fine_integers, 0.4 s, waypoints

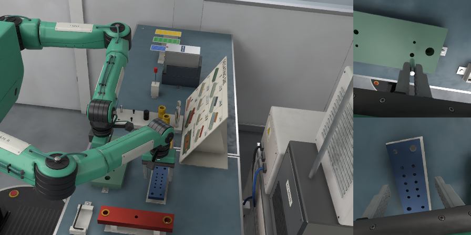R 692 -87 61, 1 -1 -100, -100 -1 -1, 77. L 494 -59 99, 1 1 -100, 0 -100 -1, 8. Base. Camera 766 -979 1070, -2 77 -63, 99 9 7
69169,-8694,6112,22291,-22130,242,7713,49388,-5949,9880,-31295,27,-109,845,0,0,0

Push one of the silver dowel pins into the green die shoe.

69162,-8688,6117,22284,-22122,256,7713,49365,-5845,9449,-31301,26,-109,43,-8,10,2
